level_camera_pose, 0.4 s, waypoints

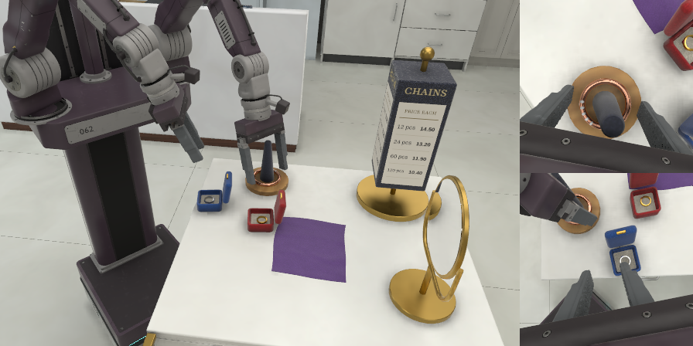R -135 529 823, 38 93 2, 5 0 -100, 40. L 28 623 875, 17 96 -22, -79 0 -61, 92. Camera 660, 1 58 81, 100 -2 0
R466632456538593502505500400040 L507656469517596478421500439092

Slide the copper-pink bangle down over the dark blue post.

L500625477
